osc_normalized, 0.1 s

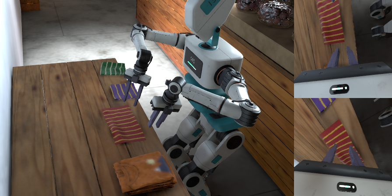R 482 0 895, 27 6 -96, -74 65 -17, 51. L 440 253 921, 23 -27 -93, -97 0 -24, 30. Base. Camera 929 1431 1864, -30 -79 -53, -95 32 6

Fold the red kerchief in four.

[0.025, 0.025, -0.001, -0.004, 0.045, -0.089, 0.19, 0.000, 0.000, 0.000, 0.000, 0.000, 0.000, 0.53, 0.000, 0.000, 0.000]
